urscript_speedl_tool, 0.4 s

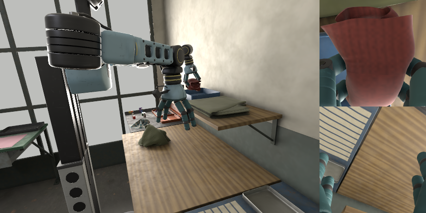R 39 208 571, 0 100 0, -72 0 70, 112, tips 19 -66 131, 19 66 131, -19 66 131, -19 -66 131. L 199 162 1088, 15 99 4, -98 15 -12, 19, tips 19 18 131, 19 -17 131, -19 -19 131, -19 18 131. Base. Camera 589, -2 25 97, 100 8 0

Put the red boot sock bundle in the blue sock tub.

speedl(in_tool([-0.001, 0.001, 0.000, 0.00, 0.00, 0.00]), a=5) # right
rq_move(0) # right
set_thumb([0.000, 0.000, 0.000]) # right
set_index([0.000, 0.000, 0.000]) # right
set_middle([0.000, 0.000, 0.000]) # right
set_ring([0.000, 0.000, 0.000]) # right
speedl(in_tool([-0.001, 0.000, 0.000, 0.00, 0.00, 0.00]), a=5) # left
rq_move(215) # left
set_thumb([0.000, 0.000, 0.000]) # left
set_index([0.000, 0.000, 0.000]) # left
set_middle([0.000, 0.000, 0.000]) # left
set_ring([0.000, 0.000, 0.000]) # left
set_base([0.025, 0.027, 0.005])
